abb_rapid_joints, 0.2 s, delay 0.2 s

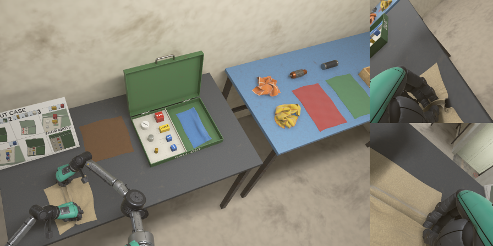R joints 74 24 -60 52 -83 70 116, 630 -105 14, 2 6 -100, 18 98 7, 0, tips 16 44 122, 21 57 125, 4 54 125, -12 51 122, -28 53 110. L joints 73 26 -77 92 95 -61 -44, 439 -71 14, -1 -7 -100, 18 98 -7, 1, tips 16 -45 120, 21 -61 125, 4 -60 124, -13 -58 122, -28 -59 109. Torso joints 238. Base. Camera -135 -112 1637, 40 -37 -83, -53 -84 12
T_ROB_R: MoveAbsJ [74.1,24.4,-60.3,51.9,-82.8,70.4,116.0], vmax, fine, tool0;
T_ROB_R: g_MoveTo 0.0;
T_ROB_R: Set_thumb [16.3,44.4,121.9];
T_ROB_R: Set_index [20.9,56.9,125.2];
T_ROB_R: Set_middle [3.8,53.9,124.6];
T_ROB_R: Set_ring [-12.3,51.0,121.9];
T_ROB_R: Set_little [-27.8,53.3,109.6];
T_ROB_L: MoveAbsJ [73.1,25.7,-76.7,91.7,95.1,-60.9,-43.8], vmax, fine, tool0;
T_ROB_L: g_MoveTo 0.7;
T_ROB_L: Set_thumb [16.1,-44.9,120.1];
T_ROB_L: Set_index [21.1,-61.4,124.9];
T_ROB_L: Set_middle [4.1,-59.9,124.1];
T_ROB_L: Set_ring [-12.8,-57.5,121.9];
T_ROB_L: Set_little [-27.5,-59.2,109.0];
Set_torso [237.6];
Set_base [0.0,0.0,0.0];

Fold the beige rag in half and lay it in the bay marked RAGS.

T_ROB_R: MoveAbsJ [74.2,24.3,-60.3,51.6,-82.8,70.5,115.9], vmax, fine, tool0;
T_ROB_R: Set_thumb [16.5,53.4,118.8];
T_ROB_R: Set_index [20.9,49.0,121.9];
T_ROB_R: Set_middle [4.2,51.8,123.4];
T_ROB_R: Set_ring [-12.3,51.7,121.9];
T_ROB_R: Set_little [-27.7,53.3,109.6];
T_ROB_L: MoveAbsJ [73.0,25.9,-76.9,91.5,95.0,-61.2,-44.1], vmax, fine, tool0;
T_ROB_L: g_MoveTo 0.0;
T_ROB_L: Set_thumb [16.2,-48.4,119.0];
T_ROB_L: Set_index [20.1,-52.4,121.9];
T_ROB_L: Set_middle [4.1,-57.3,123.4];
T_ROB_L: Set_ring [-12.8,-55.3,121.9];
T_ROB_L: Set_little [-27.6,-58.0,109.0];
Set_base [0.0,0.1,0.0];
